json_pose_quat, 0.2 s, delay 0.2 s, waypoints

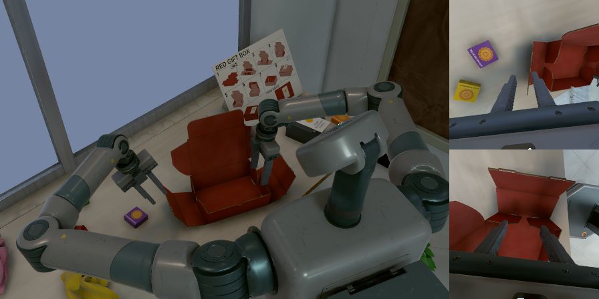R 609 -115 86, 0 9 -100, -100 1 1, 75. L 607 246 127, -3 -39 -92, 22 -90 37, 36. Base. Camera -373 414 1233, 68 -28 -68, -38 -93 0
{"right": {"position": [0.609, -0.115, 0.086], "rotation": [0.029, -0.703, 0.710, 0.032], "gripper": 0.075}, "left": {"position": [0.607, 0.246, 0.127], "rotation": [0.195, 0.974, 0.107, -0.036], "gripper": 0.036}, "base": [0.000, 0.000, 0.000]}

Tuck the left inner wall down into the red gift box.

{"right": {"position": [0.608, -0.115, 0.074], "rotation": [0.028, -0.703, 0.710, 0.036], "gripper": 0.076}, "left": {"position": [0.607, 0.243, 0.071], "rotation": [0.205, 0.979, 0.003, 0.016]}}
